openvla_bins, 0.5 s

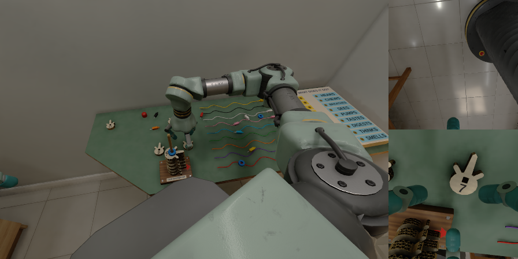R -41 40 649, -1 64 77, 98 14 -11, 60, tips 0 -38 140, 33 19 140, -33 19 140. L -381 123 233, 0 64 77, 83 -43 36, 142, tips 0 82 147, 71 -41 147, -71 -41 147. Base. Head -34 50. Camera 598, 0 -64 -77

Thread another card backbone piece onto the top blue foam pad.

136 137 133 128 131 132 109 128 128 128 128 128 128 128 128 128 128 128 128 128 128 128 255 128 128 128 128 128 128 128 128 128 128 128 128 128 128
